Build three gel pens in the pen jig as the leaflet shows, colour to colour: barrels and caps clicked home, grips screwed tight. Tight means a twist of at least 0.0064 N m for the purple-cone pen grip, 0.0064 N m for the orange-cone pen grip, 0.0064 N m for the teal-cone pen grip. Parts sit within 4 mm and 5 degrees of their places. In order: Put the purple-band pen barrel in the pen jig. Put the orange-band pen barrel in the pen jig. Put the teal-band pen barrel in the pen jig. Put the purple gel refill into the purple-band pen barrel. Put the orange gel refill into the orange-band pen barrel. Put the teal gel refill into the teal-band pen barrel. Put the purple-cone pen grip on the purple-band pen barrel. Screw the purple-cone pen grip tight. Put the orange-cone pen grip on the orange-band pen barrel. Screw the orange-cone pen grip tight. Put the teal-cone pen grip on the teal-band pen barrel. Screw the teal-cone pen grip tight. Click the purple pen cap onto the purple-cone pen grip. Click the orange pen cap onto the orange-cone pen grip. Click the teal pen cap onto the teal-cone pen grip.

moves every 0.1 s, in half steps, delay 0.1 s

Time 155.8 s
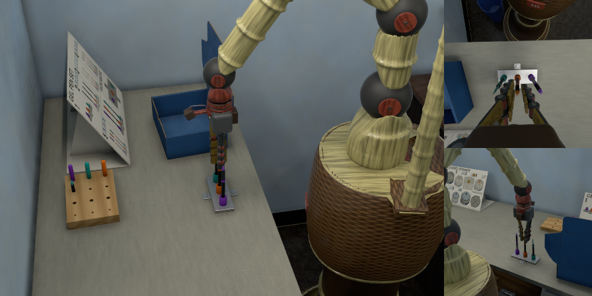C538 R496762575500600500521500402017e560610572

R504496501500496500500
R504496501500476500500
R503494500500450500500
R501494501500418500500
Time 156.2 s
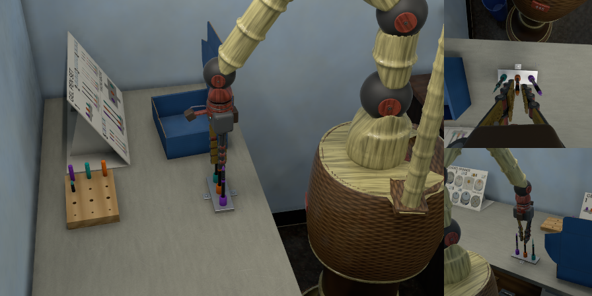C538 R496762575500600500538500407017e560610572

R503496503499394501500
R503498503499382501500
R503498503500380500500
R503496503500378500500
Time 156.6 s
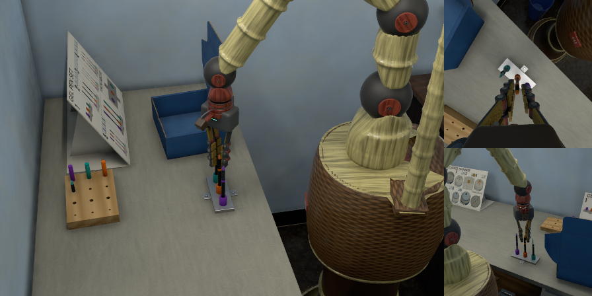C538 R496762576500600500593500463017e560610572

R503496503500378500500
R503496503499380501500
R501498501499380501500
R501498501500380500500
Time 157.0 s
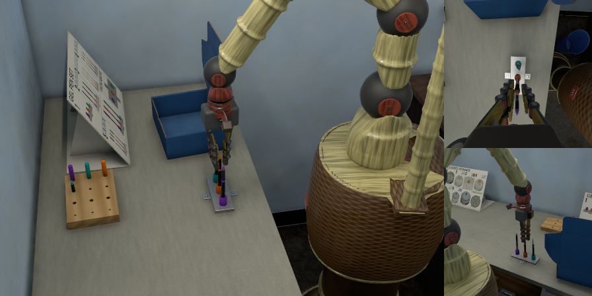C538 R496762576500600499588501547017e561610572

R501498501500380500500
R501496501500380500500
R501496501499380501500
R500496503499378501500
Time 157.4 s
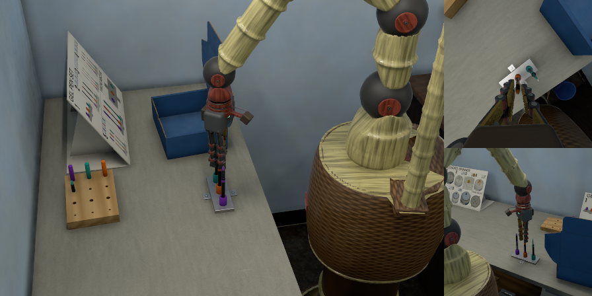C538 R496762576500600499521501598017e561610572

R501498504500378500500
R501498501501380501500
R501498501501380501500
R503496500499380501500
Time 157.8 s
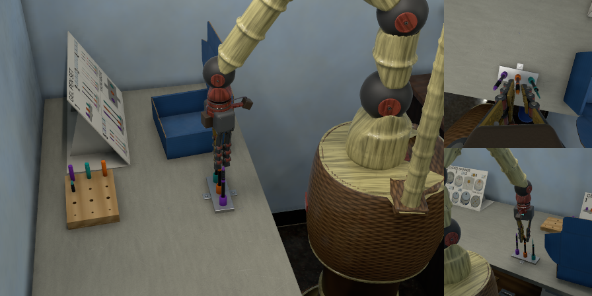C538 R496762576500600500439500579017e560610572

R500496500500380500500
R500496500500380500500
R501498501500382500500
R503498500499402501500
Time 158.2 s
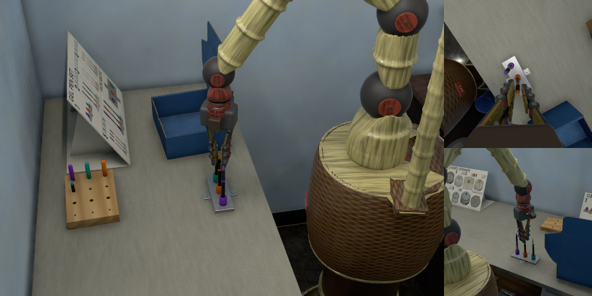C538 R496762576500600500400500505017e560610572

R503498500499430501491
R503496500500462500500
hold
hold
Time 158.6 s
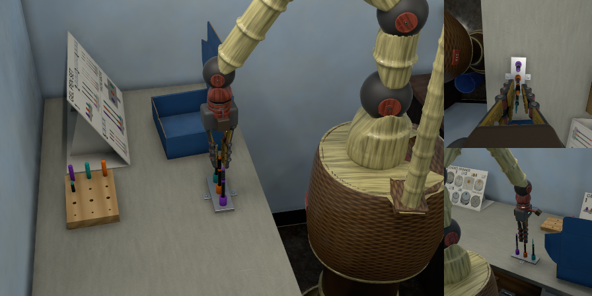C538 R496762575500600500404500472016e560610572

hold
hold
R503498503500504500500
R503498503500524500500
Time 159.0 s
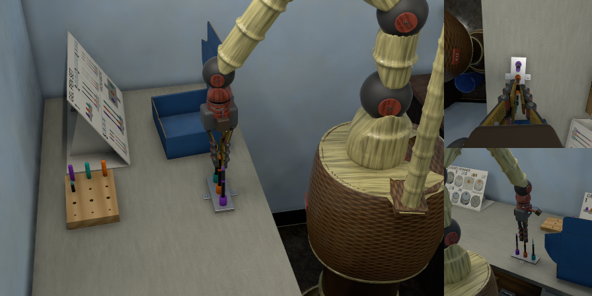C538 R496762575500600500404500473008e560610572

R503498503500550500500
R503500503500582500500
R503500503500606500500
R503500503500618500500
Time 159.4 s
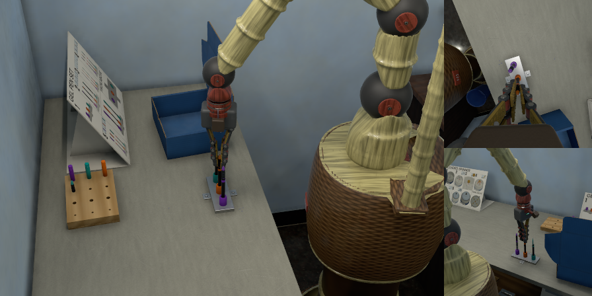C538 R496762576500600500404500526008e560610572

R503500503500620500500
R503500503500620500500
R504500501500620500500
R504500501500622500500
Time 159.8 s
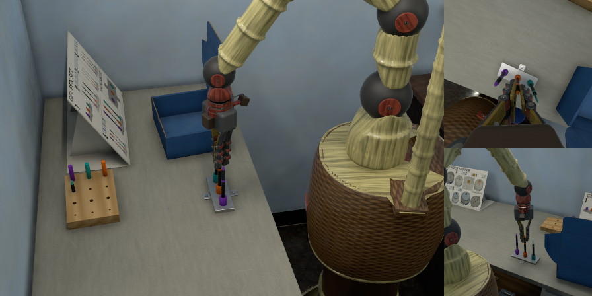C538 R496762576499600500457500590008e560610572

R504500501500622500500
R504500501499620499500
R504500501499620499500
R504500501500620500500
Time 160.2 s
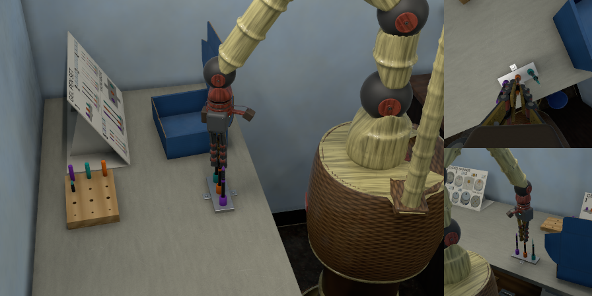C538 R496762576500600499542501591008e560610572

R503500500500620500500
R503500500500622500500
R503500500500622500500
R503500500500620500500
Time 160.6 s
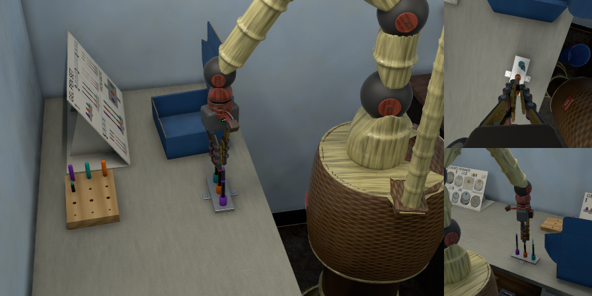C538 R496762576499600500596501527008e560610572

R503500500500620500500
R503500500499620499500
R503500500500620500500
R501500501500622500500
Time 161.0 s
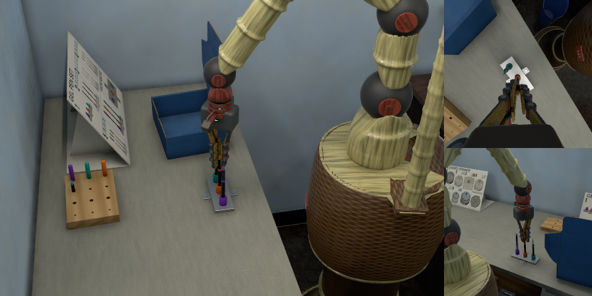C538 R496762575500600500583500444008e560610572

R503500500500618500500
R503500500500596500500
R503500500500570500500
R501500501500538500500
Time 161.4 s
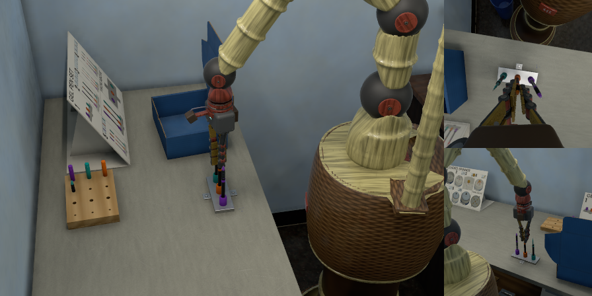C538 R496762575500600500528500404008e560610572

R501500501500514500500
hold
hold
R503502500500500500516
R503504500
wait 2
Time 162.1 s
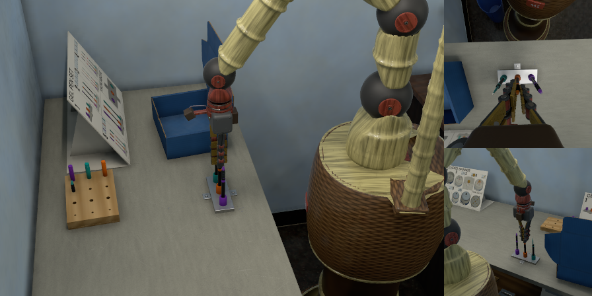C538 R496762575500600500521500402007e560610572

hold
hold
R501498501
hold
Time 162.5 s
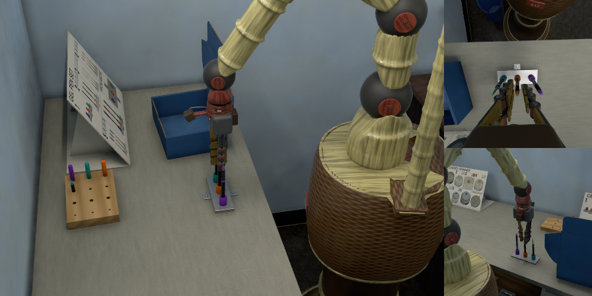C538 R496763575500600500521500402024e559611572

hold
hold
R503478503
R503458503
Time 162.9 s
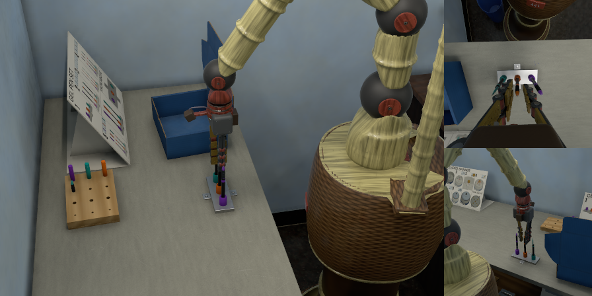C538 R496763575500600500521500402024e560610572

R501438501
R499430501500496500500
R479422504500486500500
R457424505500474500500
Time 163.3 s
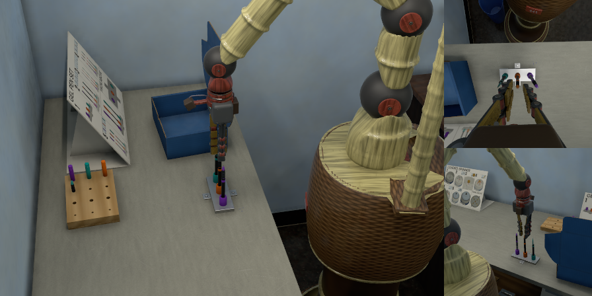C538 R495750575499600500523500403024e569605571

R432430507500458506500
R412438507501446510500
R405448508504440516500
R404458507508438520500
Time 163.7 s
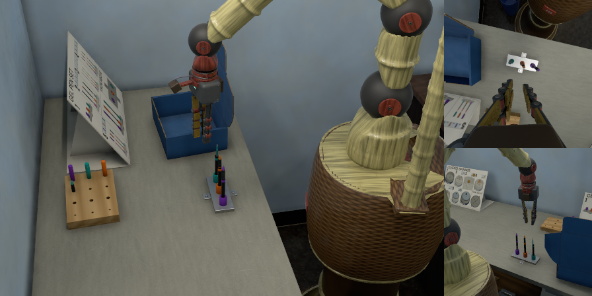C538 R480736576495600500553503415024e567605571

R407470504511438523500
R405480500512440524500
R404494498514440523500
R402506500514440520500
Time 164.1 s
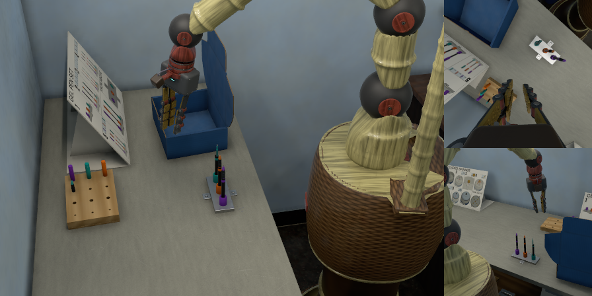C538 R460731576479598502582519446024e561607571

R400518500517438514500
R400524500517438509500
R400532497517438500500
R401538498516438493500
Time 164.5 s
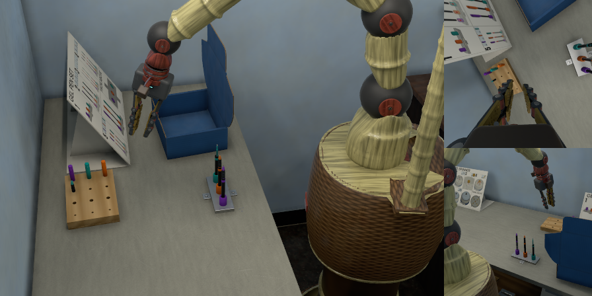C538 R438735575471596501595529490024e545615571

R404542498514438486500
R407542498510440482500
R414544497509444480500
R421544499506446480500
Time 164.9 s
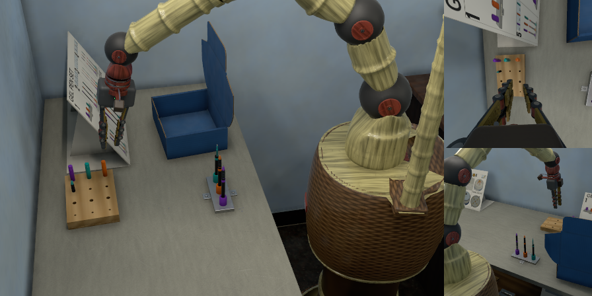C538 R418744573483599500593516534024e521632571

R424546499505448482500
R422548500503448486500
R428556500502450490500
R435560502502456493500
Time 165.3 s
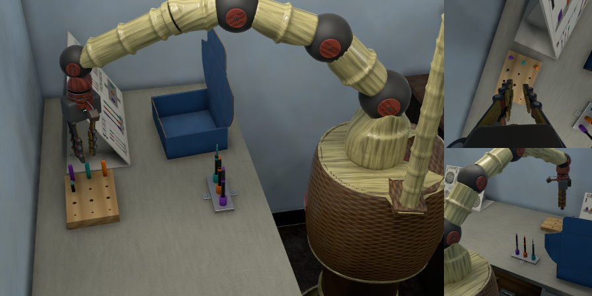C538 R401755572496600500574503567024e502657571

R452558502500466497500
R473546501500480500500
R490526501500492503500
R501508501
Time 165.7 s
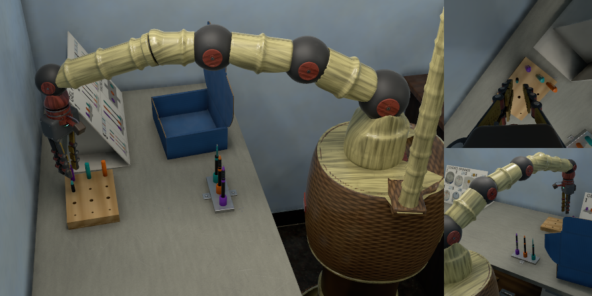C538 R391766572500600500559500581024e495674571

Re497538500
Re494538500
hold
hold
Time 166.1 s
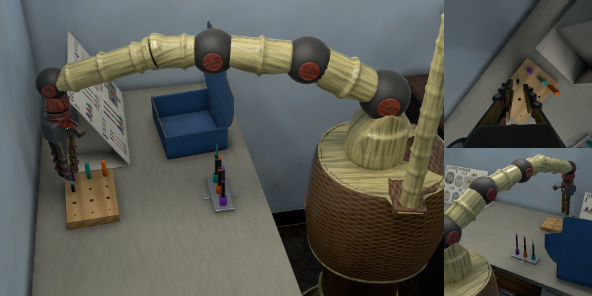C538 R391767572499600500558501581024e495675571

hold
hold
R507496502
hold
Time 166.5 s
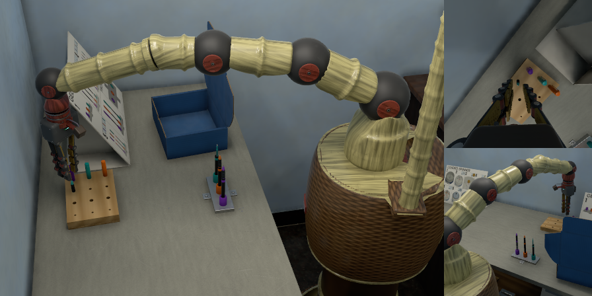C538 R391767572499600500558501581024e495675571

hold
hold
R504508501
R507520502
R507532502
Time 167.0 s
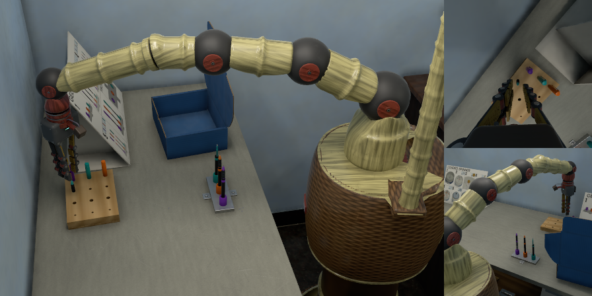C538 R391768572499600500558501581024e495676571

R506536500
R506538500
R504536501
R504528501
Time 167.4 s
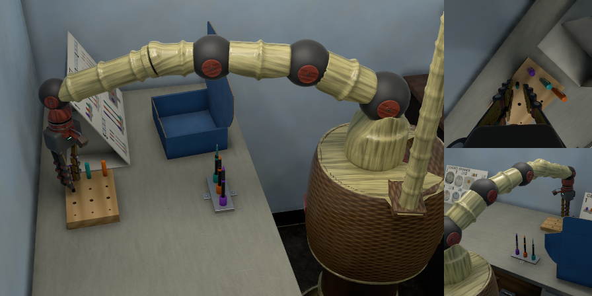C538 R392777572499600500558501581024e494680571

R506522503
R504510501
hold
hold
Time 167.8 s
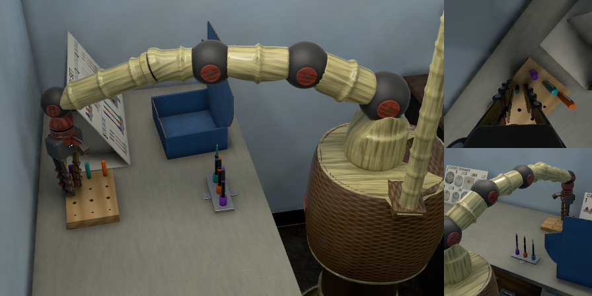C538 R392781572499600500558501581024e494682571

R504496501500500500476
hold
R504496501
hold
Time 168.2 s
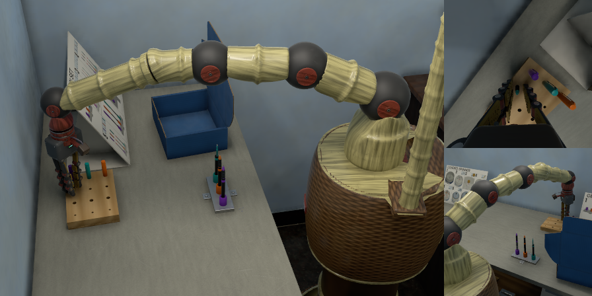C538 R392781572499600500558500581024e494682571

hold
hold
hold
hold
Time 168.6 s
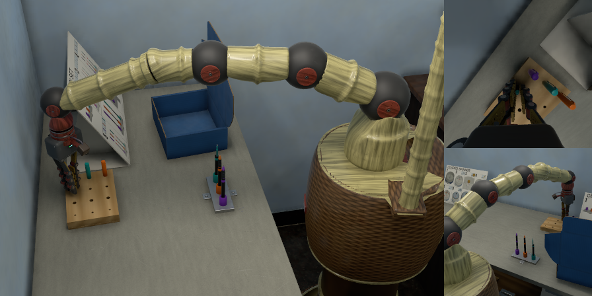C538 R392781572499600500558500581007e494682571

hold
hold
hold
hold
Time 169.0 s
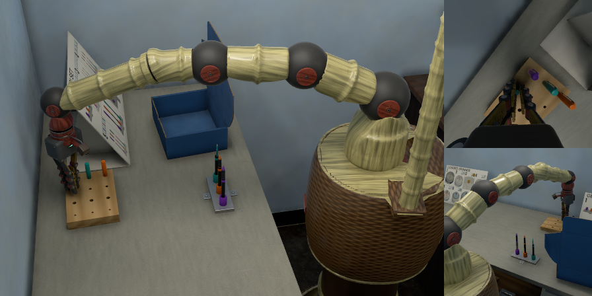C538 R392781572499600500558500581006e494682571

R504484501
R507470502500498500500
R517456503501488501500
R534450506501474501500
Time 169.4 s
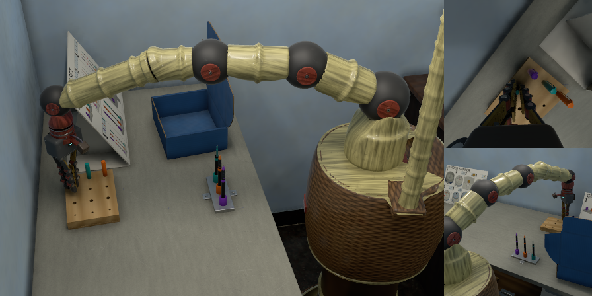C538 R392778572499600500557500582006e495677571

R549434508501458504500
R562422510500446506500
R568418510503440509500
R571422510505438511500
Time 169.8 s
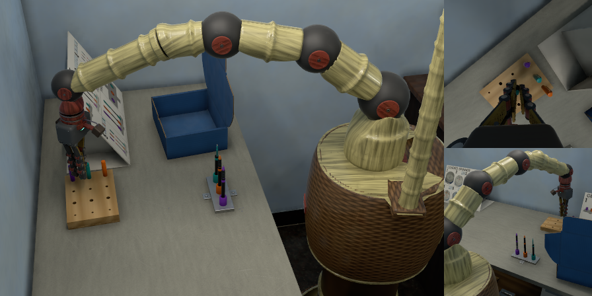C538 R402765574495600500528501596006e507654572

R571424510507438513500
R569426511508438514500
R568428510510438516500
R568430510512440516500
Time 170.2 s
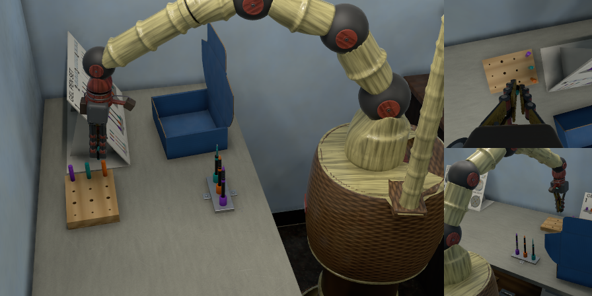C538 R416750576483599501484496599006e525632572

R569432511515440513500
R569434511517438512500
R571438510518438507500
R572440511518440505500
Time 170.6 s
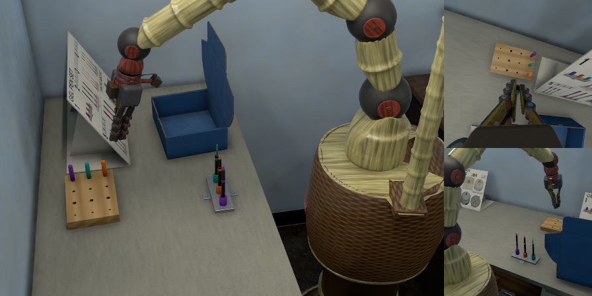C538 R430736578472596502444482581006e544618572

R572444511520440500500
R572448511520438498500
R572456511519438493500
R572462511517438489500
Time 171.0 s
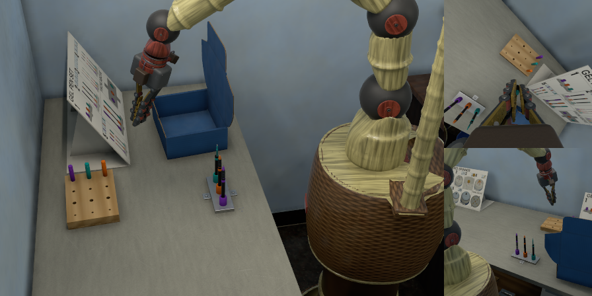C538 R445726580469595502416472546006e560609572

R572470511516438485500
R572478511516438482500
R575490511514440480500
R573498510512440480500
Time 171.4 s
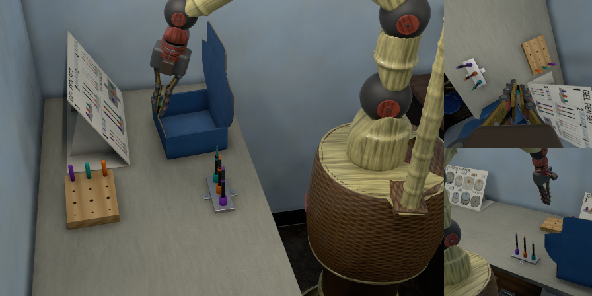C538 R460721582478597502403478502006e570606572

R573510510507438479500
R573518513505438479500
R573530513505438482500
R575540511503436483500
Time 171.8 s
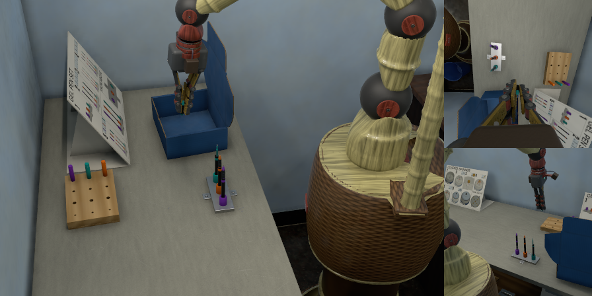C538 R475724585490600501410491458006e573605573

R575550511502436487500
R575558511502438490500
R566566511500446494500
R552566508500456497500
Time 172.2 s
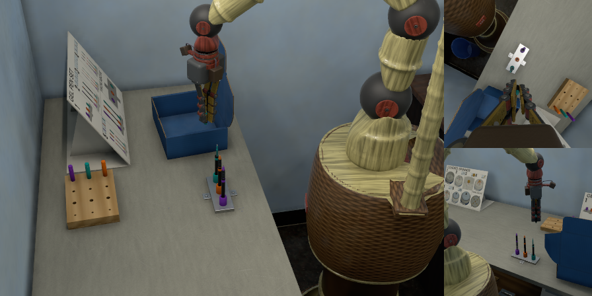C538 R490735587498600500437499423006e575606574

R532556505500474497500
R513538502
R503518500500498500500
R501504501
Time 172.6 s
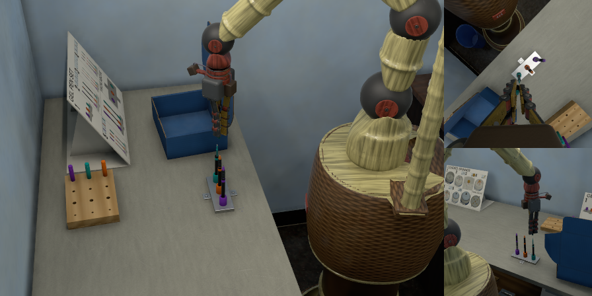C538 R495746588500600500450500414006e572608575

hold
hold
hold
hold
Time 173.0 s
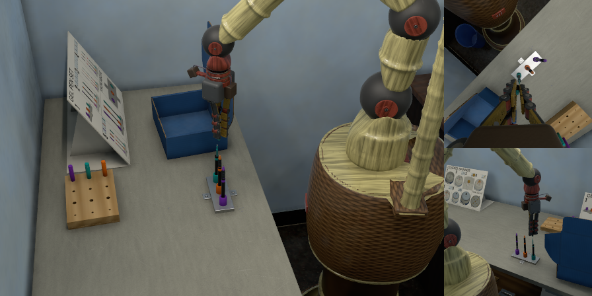C538 R495747588500600500450500413006e572608575

R500498500
R499500499
hold
hold
